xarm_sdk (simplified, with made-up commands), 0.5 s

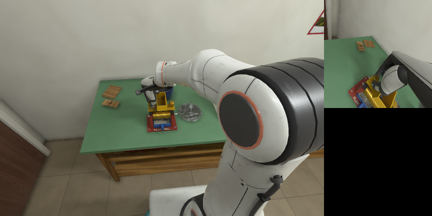R 589 162 183, 0 0 -100, 92 39 -1, 8, tips 22 45 176, 22 87 178, 9 64 89, -15 60 80, -31 59 72. Base. Head -5 48. Camera 20 150 767, 67 -6 -74, -9 -100 0
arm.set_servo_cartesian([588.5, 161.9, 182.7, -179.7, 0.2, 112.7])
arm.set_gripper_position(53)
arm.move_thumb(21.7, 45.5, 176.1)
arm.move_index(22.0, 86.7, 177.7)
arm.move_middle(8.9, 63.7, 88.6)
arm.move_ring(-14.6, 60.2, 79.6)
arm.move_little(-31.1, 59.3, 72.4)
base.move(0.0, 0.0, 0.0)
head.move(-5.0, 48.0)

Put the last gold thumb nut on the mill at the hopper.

arm.set_servo_cartesian([588.5, 162.7, 172.9, -179.7, 0.2, 112.8])
arm.set_gripper_position(0)
arm.move_thumb(22.6, 60.1, 172.2)
arm.move_index(24.1, 72.5, 173.4)
arm.move_middle(8.7, 63.7, 88.5)
arm.move_ring(-14.9, 60.3, 79.7)
arm.move_little(-30.3, 59.0, 73.1)
base.move(-0.1, 0.1, 0.0)
